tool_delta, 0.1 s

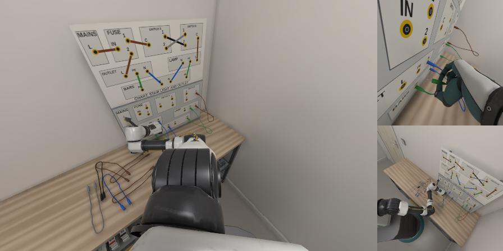R -214 599 585, -4 91 41, 72 -25 64, 1, tips 18 35 106, 20 55 108, 6 45 63, -10 42 56, -22 42 51. Base. Head -84 43. Camera 750, 0 68 73, 100 0 0

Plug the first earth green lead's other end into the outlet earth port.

R516502505495513512499t501509496i501491495m500499500r500499500l500500500 B500500500 E501500
